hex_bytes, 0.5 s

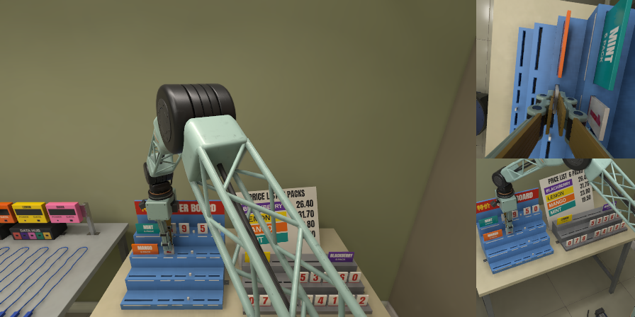R -297 658 739, 0 100 0, 0 0 100, 7. Base. Camera 858, 0 34 94, 100 0 0

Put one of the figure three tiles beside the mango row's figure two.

7E87FA721800800800E5C800800800
